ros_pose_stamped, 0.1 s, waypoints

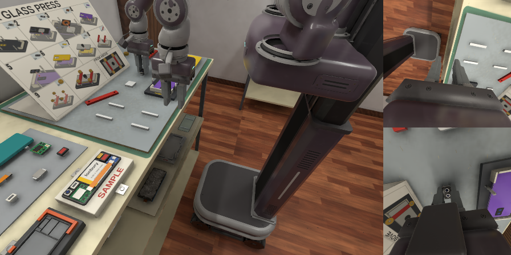R 549 -40 871, 1 0 -100, -100 1 -1, 20. L 299 234 949, -1 0 -100, 100 0 -1, 30. Base. Camera 141 636 1253, 18 -71 -68, -95 -30 6
right_pose: {position: {x: 0.5489, y: -0.0397, z: 0.8715}, orientation: {x: -0.705, y: 0.709, z: -0.002, w: 0.002}}
right_gripper: {position: 0.0198}
left_pose: {position: {x: 0.2993, y: 0.2335, z: 0.9491}, orientation: {x: -0.707, y: -0.707, z: 0.004, w: 0.001}}
left_gripper: {position: 0.0303}
base: {forward: 0.0000, left: 0.0000, turn_left: 0.000}

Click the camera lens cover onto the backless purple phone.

right_pose: {position: {x: 0.5363, y: -0.0298, z: 0.9185}, orientation: {x: -0.705, y: 0.709, z: -0.002, w: 0.002}}
right_gripper: {position: 0.0002}
left_pose: {position: {x: 0.2997, y: 0.2328, z: 0.9490}, orientation: {x: -0.707, y: -0.707, z: 0.004, w: 0.002}}
left_gripper: {position: 0.0298}
base: {forward: 0.0007, left: 0.0004, turn_left: 0.000}
